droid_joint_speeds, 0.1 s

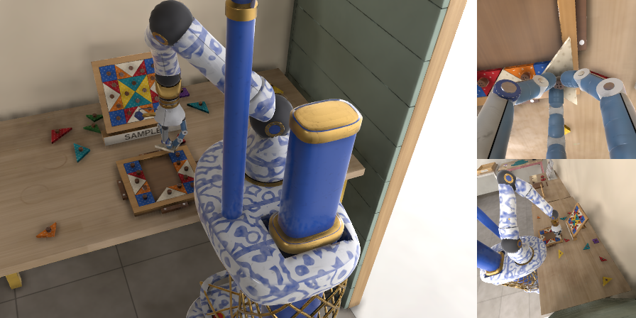R joints -72 40 -48 130 59 35 17, 356 183 71, 0 2 -100, 78 -62 -1, 8, tips 0 -9 146, 12 7 146, -10 6 146. Torso joints 577. Base. Camera -840 502 1107, 68 -31 -67, -39 -92 4

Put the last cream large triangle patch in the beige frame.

[-0.18, 0.26, 0.14, -0.22, 0.19, -0.01, 0.30, 1.00, 0.000, 0.000, 0.000, 0.000, 0.000, 0.000, 0.000, 0.000, 0.000, 0.016, 0.000, 0.000, 0.00]
